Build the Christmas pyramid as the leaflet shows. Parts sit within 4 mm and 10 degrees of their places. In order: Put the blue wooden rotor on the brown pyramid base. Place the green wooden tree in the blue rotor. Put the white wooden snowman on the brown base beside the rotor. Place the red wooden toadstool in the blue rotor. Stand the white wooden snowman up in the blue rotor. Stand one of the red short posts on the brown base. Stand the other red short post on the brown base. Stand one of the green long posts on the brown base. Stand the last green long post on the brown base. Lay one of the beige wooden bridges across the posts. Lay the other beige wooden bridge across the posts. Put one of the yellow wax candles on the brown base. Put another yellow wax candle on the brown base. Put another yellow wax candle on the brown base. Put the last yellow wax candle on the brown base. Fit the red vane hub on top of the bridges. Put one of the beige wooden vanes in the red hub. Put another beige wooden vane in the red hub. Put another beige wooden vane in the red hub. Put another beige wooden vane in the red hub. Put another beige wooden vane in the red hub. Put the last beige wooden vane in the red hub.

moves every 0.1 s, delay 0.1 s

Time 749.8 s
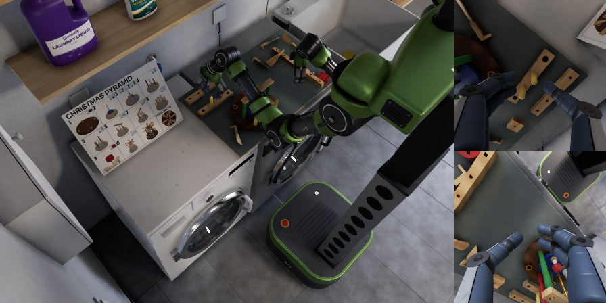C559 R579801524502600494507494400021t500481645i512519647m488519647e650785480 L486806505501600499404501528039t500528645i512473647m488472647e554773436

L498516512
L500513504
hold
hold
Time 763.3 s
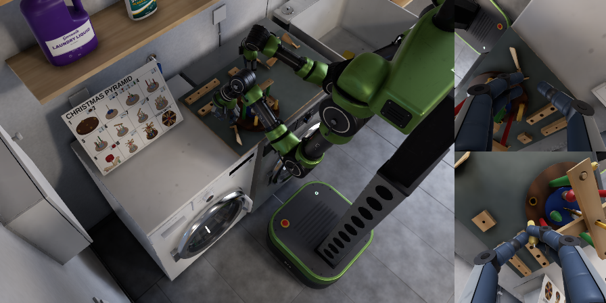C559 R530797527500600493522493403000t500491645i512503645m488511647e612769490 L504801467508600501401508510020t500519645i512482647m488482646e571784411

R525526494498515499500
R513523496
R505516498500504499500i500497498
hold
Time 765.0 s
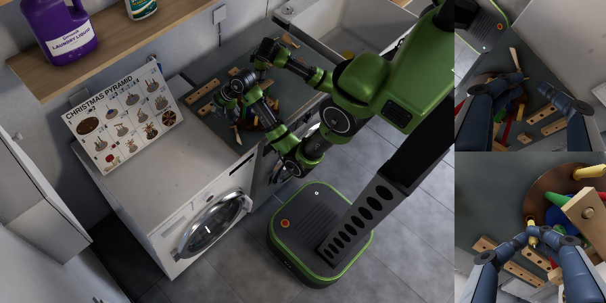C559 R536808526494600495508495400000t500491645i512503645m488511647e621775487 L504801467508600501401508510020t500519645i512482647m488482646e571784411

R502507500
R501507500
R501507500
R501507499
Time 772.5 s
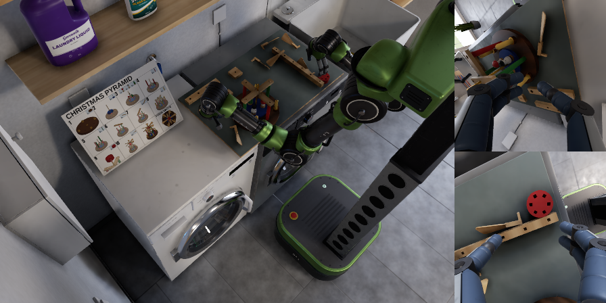C559 R607814552519598511548500412085t500448646i512551647m488550647e675786487 L500799471542578547418555482020t500519645i512482647m488482646e566780421

R520522498 L493506503512470472500
R510516500 L493506503511469472500
R505509501500499499500 L494506503510469473500
L495506503509468473500
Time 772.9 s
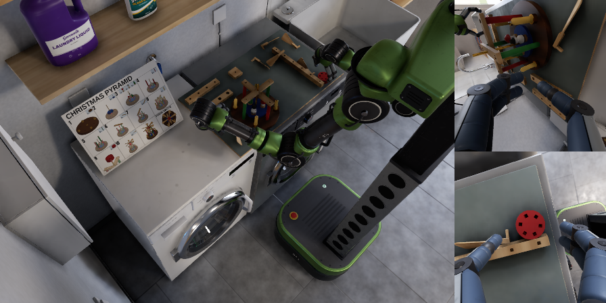C559 R616821551523596515555500417085t500448646i512551647m488551647e684785481 L498801473543553573451581469020t500519645i512482647m488482646e563779417

L495506503509468473500
L496506502509468473500
L496506503509468473500
L496506503509468473500
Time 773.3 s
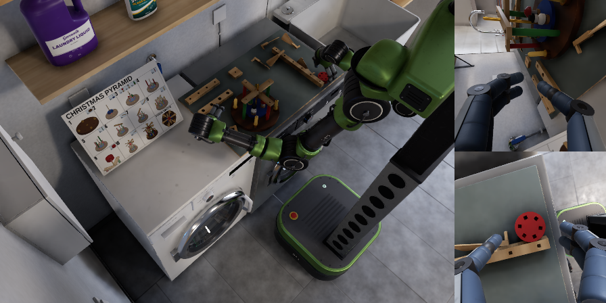C559 R616821551523596515556500417085t500448646i512551647m488551647e684785481 L495802474528535589487594467020t500519645i512482647m488482646e567781415

L496505503509468472500
L497505503509468472500
L497505504510469472500
L498505504510469472500t500501500
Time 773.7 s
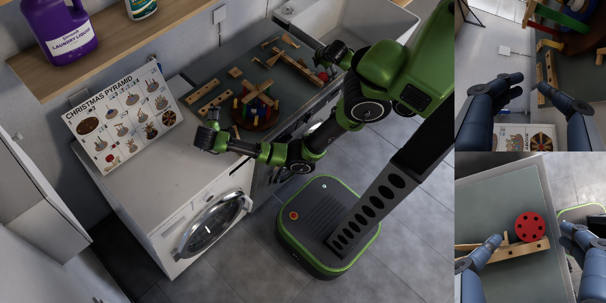C559 R616821551523596515556500417085t500448646i512551647m488551647e684785481 L494804475507522597520595477020t500519645i512482647m488482646e571782413

L497505504511469472500
L497505504512470471500
L497504504513471471500
L498504504514472470500
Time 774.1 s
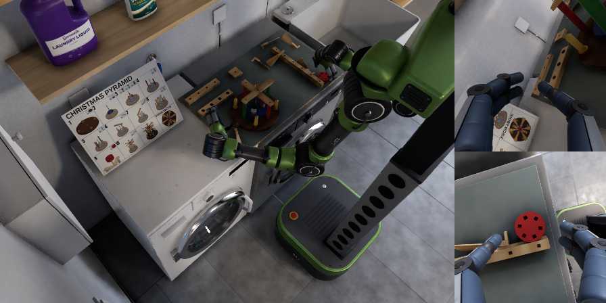C559 R616821551523596515556500417085t500448646i512551647m488551647e684785481 L492805477480513597551586499021t500520645i512482647m488482646e579784412

L498504504514473470500
L497504504515474470500
L497504505516475469500
L497504505518476468500
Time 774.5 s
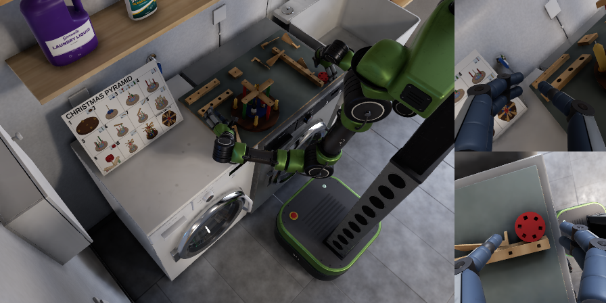C559 R616821551523596515556500417085t500448646i512551647m488551647e684785481 L490806478456509589571564529021t500520645i512482647m488482646e587785411

L497503505518478468500
L496503504519480468500
L496503504518483469500
L496503503515486473500
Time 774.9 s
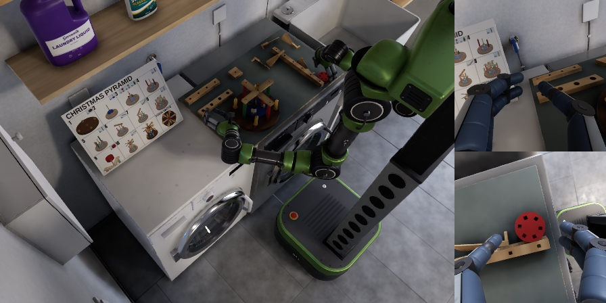C559 R616821551523596515556500417085t500448646i512551647m488551647e683785481 L488808480437511577576527559021t500520645i512482647m488482646e594786410

L497502503512490478500
hold
L500500501504497493500
hold
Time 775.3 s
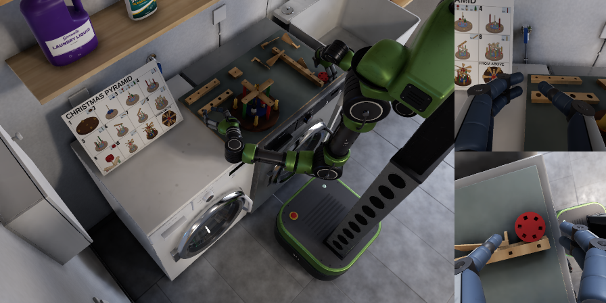C559 R616821551523596515556500417085t500448646i512551647m488551647e683785481 L487809480432517572573503568021t500520645i512482647m488482646e595786410

hold
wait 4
R500500499
hold
hold
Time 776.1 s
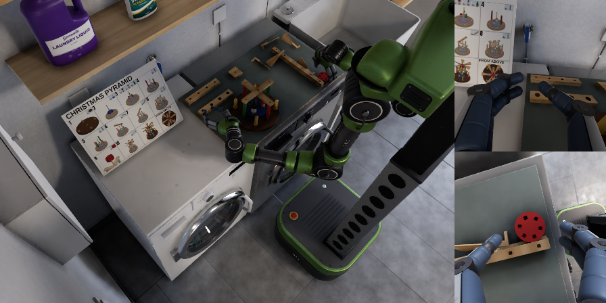C559 R616821551523596515556500417085t500448646i512551647m488551647e683785481 L487809481432517571572500569021t500520645i512482647m488482646e595786410

hold
R502505500t500504500i500497500m500496500
R503512502t500512500i500489500m500488500
R505519503
R506524504t500512500i500489500m500488500
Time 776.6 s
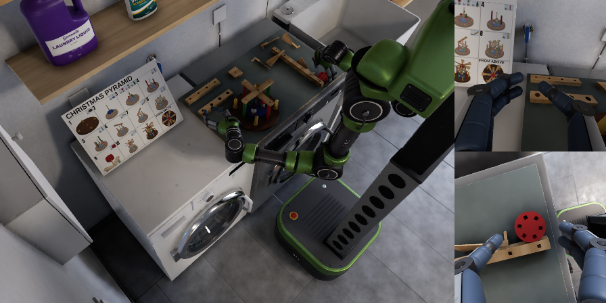C559 R616823551523596515556500417078t500452646i512548647m488547647e684785481 L487809481432517571572500569021t500520645i512482647m488482646e595786410

R506523503t500512500i500488500m500488500
R505519502t500512500i500488500m500488500
R504512501t500505500i500489500m500495500
R503507501t500501500i500499500m500499500
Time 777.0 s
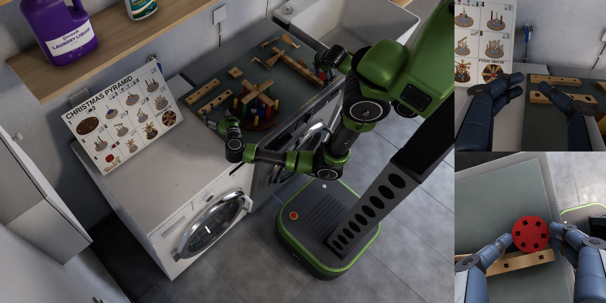C559 R617830552523596515556500417050t500466646i512535647m488533647e685785480 L487809481432517571572500569021t500520645i512482647m488482646e595786410

Rt500506499i500496499m500496499
Rt500512497i500493498m500492498
R501501500t500515496i500489497m500489498
hold
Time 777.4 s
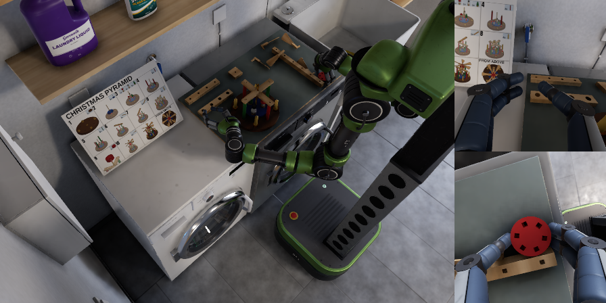C559 R618831552523596515556500417049t500467646i512534647m488532647e685785480 L487809480432517571572500569021t500520645i512482647m488482646e595786410

Rt500514497i500488498m500489498
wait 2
R501492499
R500482499
R493469496
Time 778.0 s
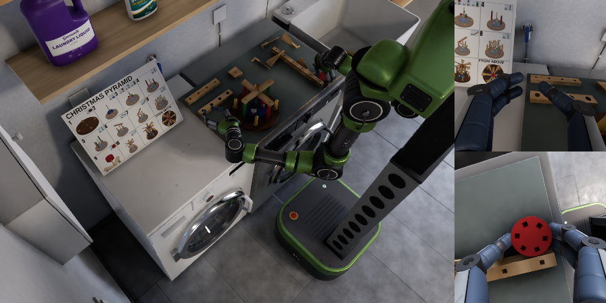C559 R618831552523596515556499417048t500468645i512534647m488532646e685785480 L487809481432517571572500569021t500520645i512482647m488482646e595786410

R484460492
R468456484
R454457476500499500500
R444460470500498500500
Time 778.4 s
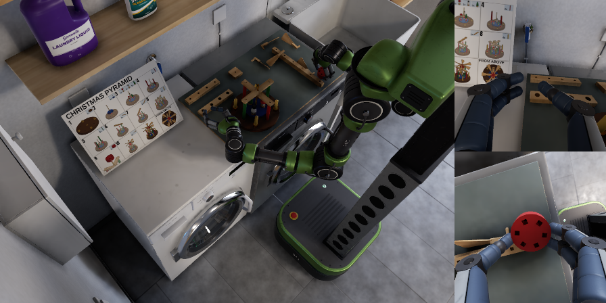C559 R610818549523596516556500417046t500469645i512535647m488528646e680786484 L487809481432517571572500569021t500520645i512482647m488482646e595786410

R438463465500498500500i500486497m500495499
R436465463500497500500
R436466462500497500500
R436466461500496500500
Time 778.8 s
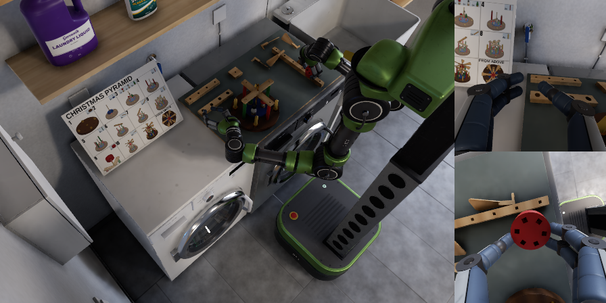C559 R591807538523596517558500419046t500469645i512535647m488528646e665785489 L486809481432517571572500569021t500520645i512482647m488482646e595786410

R437464461500496500500
R438462461500495501500
R439461461500495501500
R440460461499494501500
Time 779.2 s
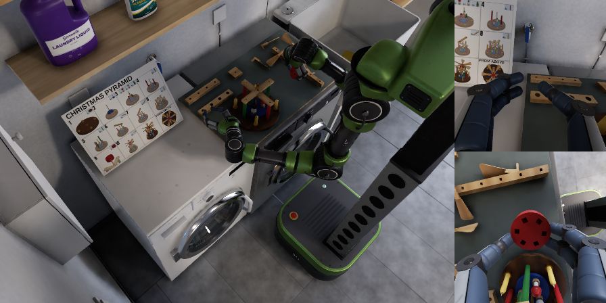C559 R574798528522596518561501421046t500469645i512535647m488528646e652782490 L486809480432517571572500569021t500520645i512482647m488482646e595786410

R441460461499494500500
R440461460499493500500
R440463461499493500500
R442467462500494501500
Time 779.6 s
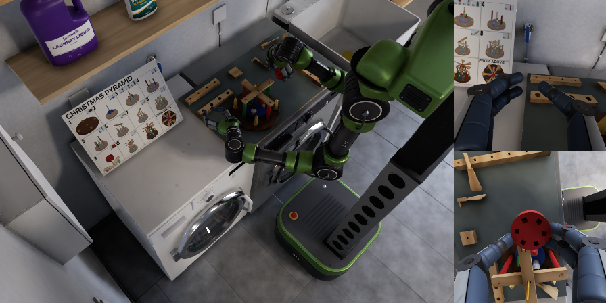C559 R556786515521596519567500425046t500469645i512535647m488528646e633775488 L486809480432517571572500569021t500520645i512482647m488482646e595786410

R447472465500495501500
R457482472
R468491479499498501500
R481503487
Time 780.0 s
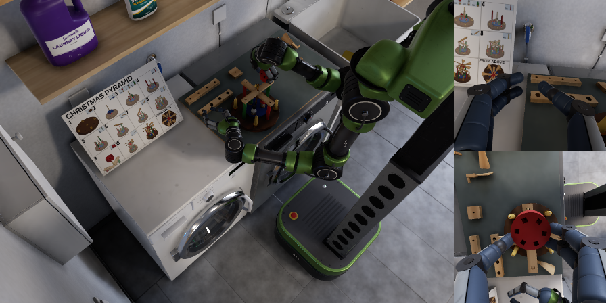C559 R538778504520596520570500429046t500469645i512535647m488528646e616764483 L486809480432517571572500569021t500520645i512482647m488482646e595786410

R491510493
R497511497
R500507500
R501503500
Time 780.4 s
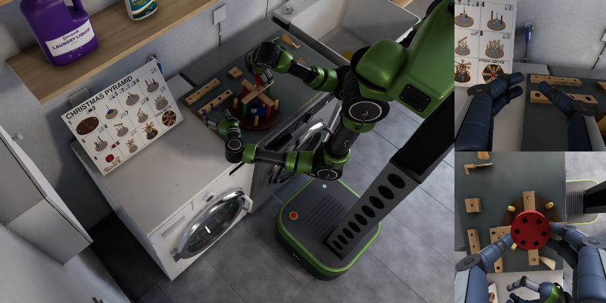C559 R536781502520596519571500429046t500469645i512535647m488528646e615763483 L486809480432517571572500569021t500520645i512482647m488482646e595786410

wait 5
R502499500
R503499500
hold
hold
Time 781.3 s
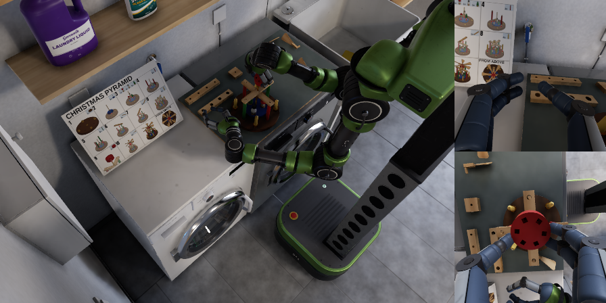C559 R536781502519596519571500429046t500469645i512535647m488528646e616764483 L486809480432517571572500569021t500520645i512482647m488482646e595786410

hold
R501499500
R499499499500500499500
R497500497500500498500
R496500496499500497500
R496500495
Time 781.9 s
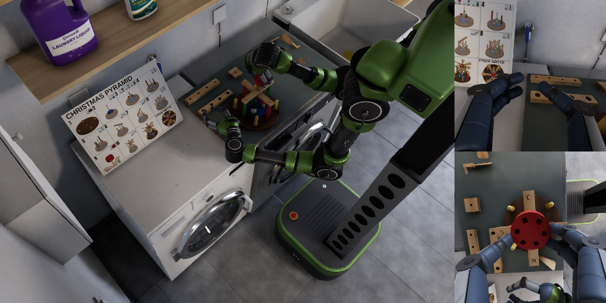C559 R535781502520596519571499429046t500469645i512535647m488528646e615763483 L486809480432517571572500569021t500520645i512482647m488482646e595786410

R497500496499500498500
hold
R500502499
R501504499
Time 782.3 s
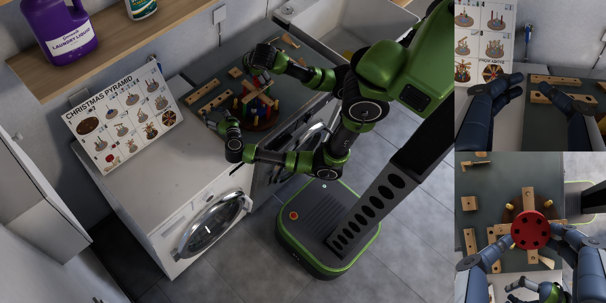C559 R534782501523596518570497429046t500469645i512535647m488528646e613761482 L486809480432517571572500569021t500520645i512482647m488482646e595786410

R501505500
R501506500
R502506500
R502507500
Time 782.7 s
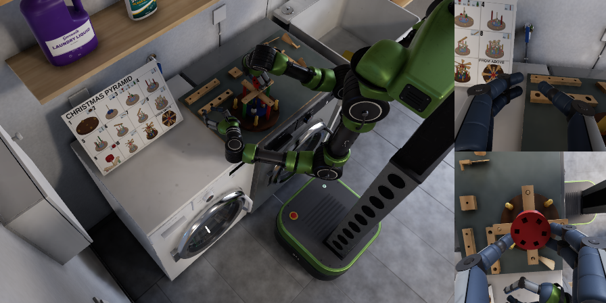C559 R534783501523596518571497429046t500469645i512535647m488528646e614762482 L486809480432517571572500569021t500520645i512482647m488482646e595786410

R502508500
R502499500
Ri500484497m500493499
Rt500509498m500493499
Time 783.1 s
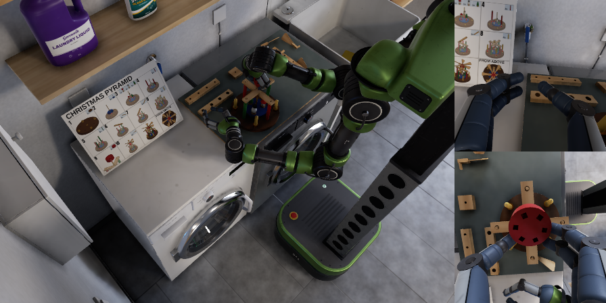C559 R534785501523596518571497429034t500476644i512529646m488525645e614762482 L486809480432517571572500569021t500520645i512482647m488482646e595786410

Rt500506499i500494500m500493499
Ri500496500
Rt500502500
Rt500487503i500509502m500509502
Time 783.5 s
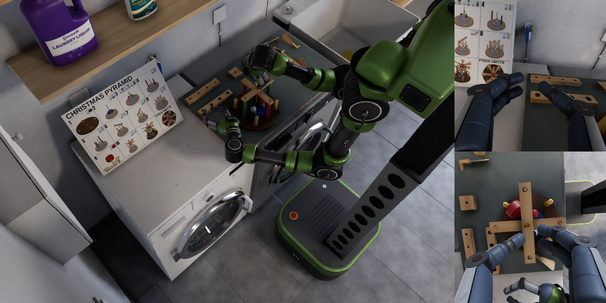C559 R534783501523596518571497429015t500485642i512518644m488517644e614762482 L486809480432517571572500569021t500520645i512482647m488482646e595786410

Rt500487504
hold
hold
R502493500t500498500
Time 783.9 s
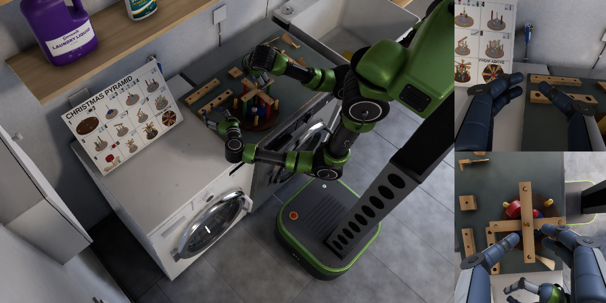C559 R534783501523596518571497429034t500474645i512526646m488525646e614762482 L486809480432517571572500569021t500520645i512482647m488482646e595786410

R502489500
R502488500
hold
hold
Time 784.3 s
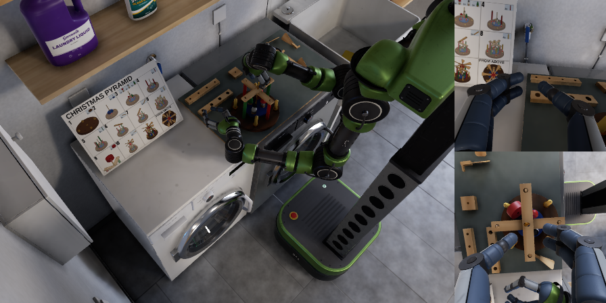C559 R534781501523596518571497429037t500472645i512527646m488526646e613761482 L486809480432517571572500569021t500520645i512482647m488482646e595786410

R501498500
hold
hold
R511498499498500501500t500491500i500509500m500509500 L504494500503501495500
R522497500494500502500t500486500i500514500m500515500 L507489500506501488500
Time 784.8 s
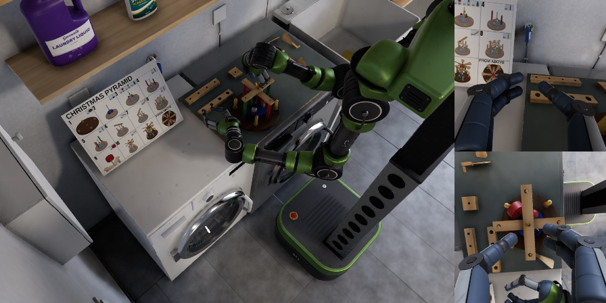C559 R534780501523596518571497429038t500472645i512527646m488526646e613761482 L486809480432517571572500569021t500520645i512482647m488482646e595786410

R536497505487502504500 L509483501511502479500
R544499512481503507500 L512481501515503472500
R542503523475503509500 L512479501518504467500
R534509533472502511500 L512479501520504464500
